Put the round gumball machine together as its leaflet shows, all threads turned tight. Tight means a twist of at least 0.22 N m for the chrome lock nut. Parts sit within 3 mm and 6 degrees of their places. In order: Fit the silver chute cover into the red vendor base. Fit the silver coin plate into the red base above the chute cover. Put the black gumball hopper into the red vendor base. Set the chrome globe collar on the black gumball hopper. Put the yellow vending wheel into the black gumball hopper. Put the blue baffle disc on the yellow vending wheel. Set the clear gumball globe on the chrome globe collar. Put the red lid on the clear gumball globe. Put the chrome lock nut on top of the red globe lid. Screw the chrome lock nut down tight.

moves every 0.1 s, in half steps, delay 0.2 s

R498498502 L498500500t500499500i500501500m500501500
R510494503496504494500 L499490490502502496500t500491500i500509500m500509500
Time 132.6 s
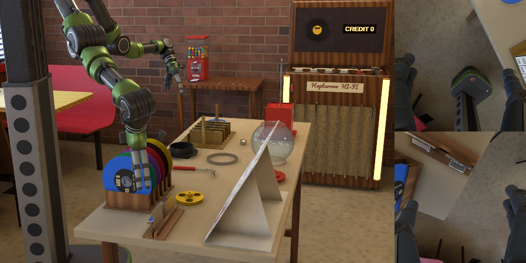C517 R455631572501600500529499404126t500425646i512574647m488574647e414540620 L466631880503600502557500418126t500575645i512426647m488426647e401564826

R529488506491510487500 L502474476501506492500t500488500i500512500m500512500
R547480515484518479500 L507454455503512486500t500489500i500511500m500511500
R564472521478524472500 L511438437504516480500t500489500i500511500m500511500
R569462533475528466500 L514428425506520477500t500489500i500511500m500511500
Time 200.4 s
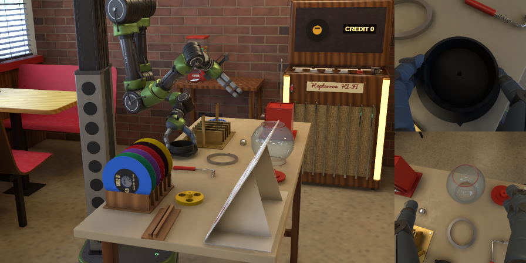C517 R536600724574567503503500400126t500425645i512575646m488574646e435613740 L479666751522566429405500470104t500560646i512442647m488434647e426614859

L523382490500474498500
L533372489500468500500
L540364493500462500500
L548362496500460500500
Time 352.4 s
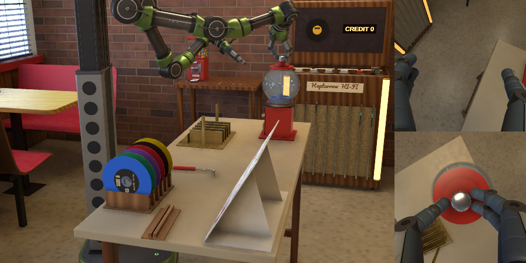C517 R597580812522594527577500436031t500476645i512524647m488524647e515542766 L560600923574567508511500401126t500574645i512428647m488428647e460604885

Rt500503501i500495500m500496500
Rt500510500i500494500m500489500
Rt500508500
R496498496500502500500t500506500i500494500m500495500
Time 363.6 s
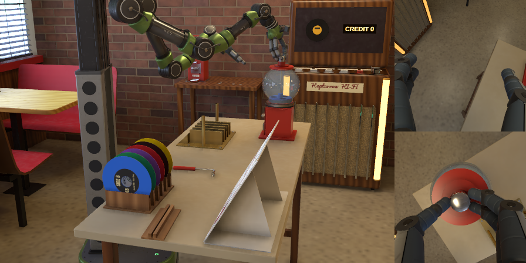C517 R597580813526594479440499420026t500477645i512520647m488520647e501565780 L560600923574567508511500401126t500574645i512428647m488428647e460604885

R495498492504352500500i500502500
R497498492504354500500m500501500
R497496492504366502500
R497496492504382502500t500499501
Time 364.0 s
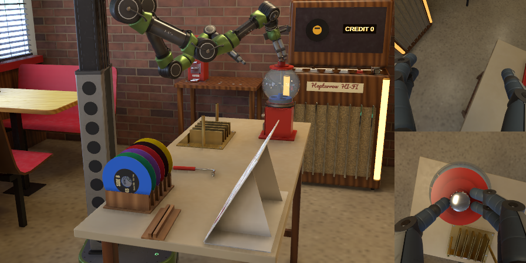C517 R597580813534594503513498401030t500476645i512523647m488523647e504565771 L560600923574567508511500401126t500574645i512428647m488428647e460604885

R498496494502398502500
R496496496502428502500
hold
R492496497502482500500
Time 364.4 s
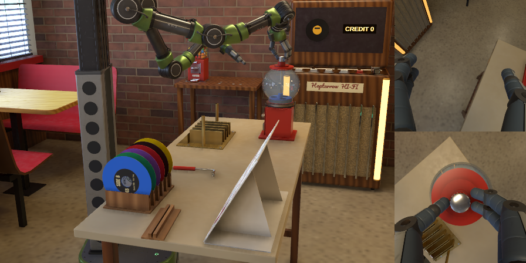C517 R598581812525594523569499427032t500475645i512524647m488524647e513550767 L560600923574567508511500401126t500574645i512428647m488428647e460604885

hold
hold
hold
R496498496t500504500i500494500m500496500
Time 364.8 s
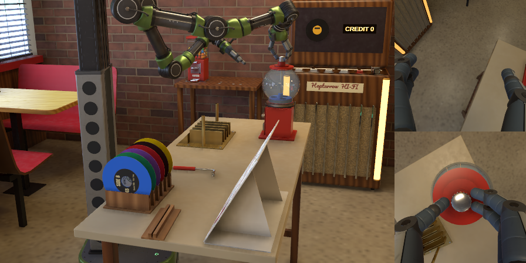C517 R597580812522594526577500437032t500475646i512524647m488524647e515542766 L560600923574567508511500401126t500574645i512428647m488428647e460604885

R496498496500502500500t500511500m500489500
Ri500494499m500493500
R496498498500508500500t500505500i500493499m500495500
R496498498500532500500t500505497i500494498m500496498
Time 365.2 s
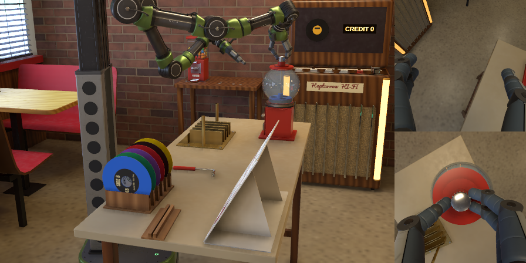C517 R597580812522594526577500436022t500480646i512520647m488518647e515542766 L560600923574567508511500401126t500574645i512428647m488428647e460604885

R494500500500560500500t500514494i500488496m500489496
R494500502500588500500t500523489i500483493m500483493
R494498502500612500500i500483493
R494496504502628500500t500524489i500481493m500482493
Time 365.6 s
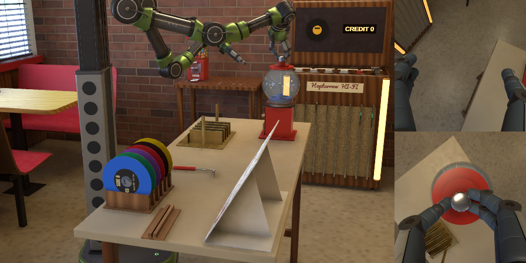C517 R597580812526594521564500423020t500481645i512518647m488517647e513548767 L560600923574567508511500401126t500574645i512428647m488428647e460604885

R496496504502638498500t500524489
R496496504502644498500
R498496504502646498500
R500496504502646496500
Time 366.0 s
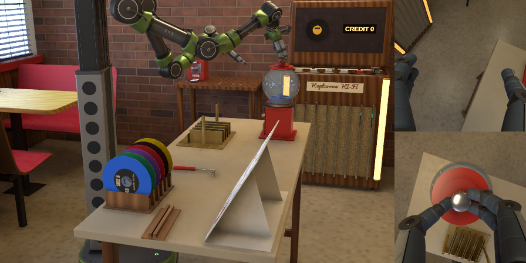C517 R597580813533594500503499400018t500482645i512518647m488516646e506564770 L560600923574567508511500401126t500574645i512428647m488428647e460604885

R502496502502646496500
R502496502500634496500
R500494500500594496500
R498494498500554496500
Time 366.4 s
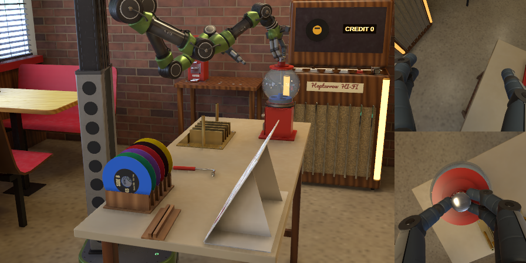C517 R598580813524594477432499427018t500481645i512518647m488516646e501566779 L560600923574567508511500401126t500574645i512428647m488428647e460604885

hold
hold
hold
hold
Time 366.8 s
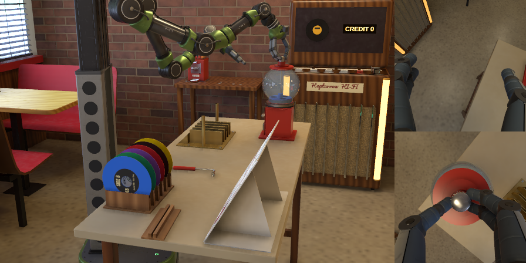C517 R598580813516594470412500452018t500482645i512518647m488516646e502560784 L560600923574567508511500401126t500574645i512428647m488428647e460604885

R496496496500498500500t500516494i500487496m500489496
R496496496500490500500t500504499i500497499m500497499
R494496494500456500500t500499500i500501500m500501500
R491498493500414500500t500498500i500502500m500502500
R491498493500380500500t500497500i500503500m500504500
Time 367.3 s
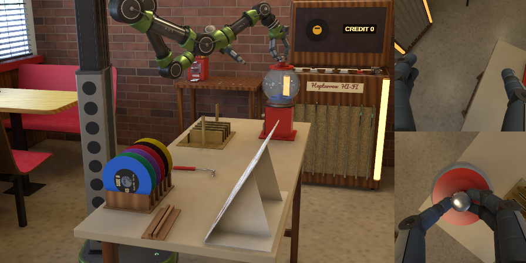C517 R598580813516594470413500452019t500481645i512518647m488516646e502560784 L560600923574567508511500401126t500574645i512428647m488428647e460604885

R493500490500364500500t500496500i500505500m500506500
R493498492502356500500t500496499m500507500
R493498492502352500500t500497499m500504500
R496498494504352500500i500501499
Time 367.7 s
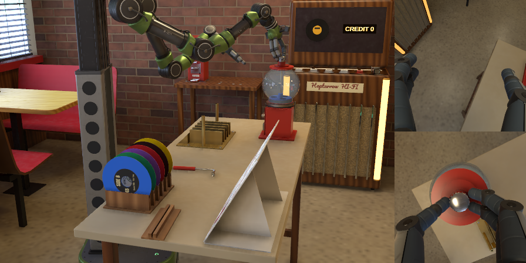C517 R597580813528594481447499415027t500476646i512521647m488520646e501567778 L560600923574567508511500401126t500574645i512428647m488428647e460604885

R496498494504354500500t500501500
R498496494504366502500
R498496494504380502500
R498494494504398502500
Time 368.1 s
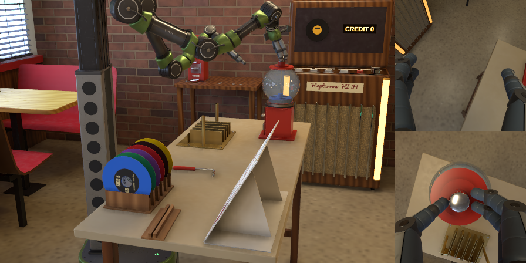C517 R597581812534594506522498402033t500474645i512524647m488524646e506563769 L560600923574567508511500401126t500574645i512428647m488428647e460604885

R494494496502428502500
R492494497502458502500
R492496497
hold
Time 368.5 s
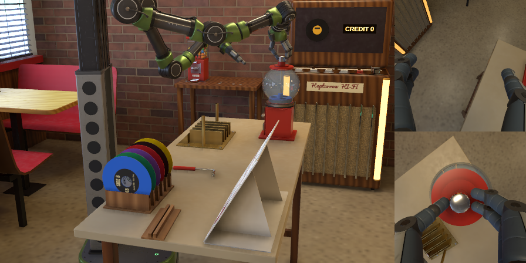C517 R598580812524594524572499431032t500475645i512524646m488524646e514545767 L560600923574567508511500401126t500574645i512428647m488428647e460604885

hold
hold
Rt500503500i500497500m500496500
Rt500511500i500489500m500489500
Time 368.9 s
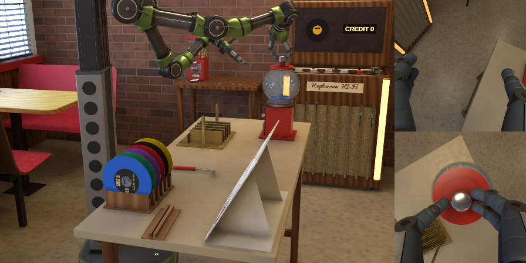C517 R597580812521594526577500437032t500475645i512524646m488524646e515541766 L560600923574567508511500401126t500574645i512428647m488428647e460604885

R496498498500502498500t500505499i500496499m500496499
R496498498500508498500t500501500i500498500m500498500
R496498498500532498500t500507497i500495498m500495498
R494498500500560500500t500516494i500488496m500487496
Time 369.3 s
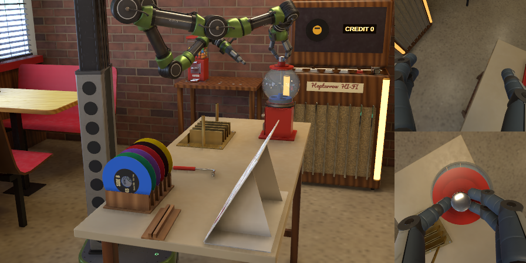C517 R597580812521594526577500437022t500480646i512519647m488519647e515541766 L560600923574567508511500401126t500574645i512428647m488428647e460604885

R492498503500588500500t500525489i500482493m500481493
R494498502502612500500
R494496504502628500500
R496496504502640498500
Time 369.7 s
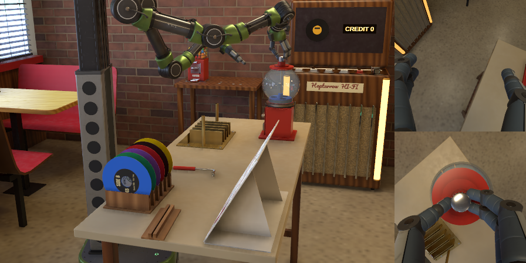C517 R597580812527594519559499420019t500481645i512518646m488517646e512552767 L560600923574567508511500401126t500574645i512428647m488428647e460604885

R496496504502644498500i500483494
R498496504504646498500
R500496504504646496500
R500496502502646496500
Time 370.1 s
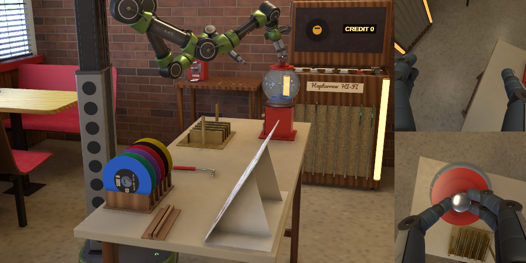C517 R597581813533594496493498400018t500482644i512517646m488516646e504566772 L560600923574567508511500401126t500574645i512428647m488428647e460604885

R502496502502634496500
R500494500500594496500
hold
R498494498500522496500
